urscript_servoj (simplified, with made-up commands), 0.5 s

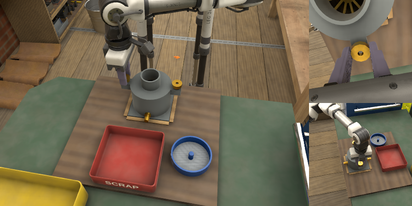R joints -42 113 80 111 65 91 -154, 653 -139 126, 0 0 -100, 99 -13 0, 29. Torso joints 500. Camera 1198 7 665, -64 -7 -77, -7 100 -3
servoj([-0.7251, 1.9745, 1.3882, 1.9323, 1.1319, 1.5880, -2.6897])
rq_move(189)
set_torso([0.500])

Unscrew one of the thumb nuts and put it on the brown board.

servoj([-0.7064, 1.8962, 1.3391, 1.9314, 1.1845, 1.6605, -2.1848])
rq_move(165)
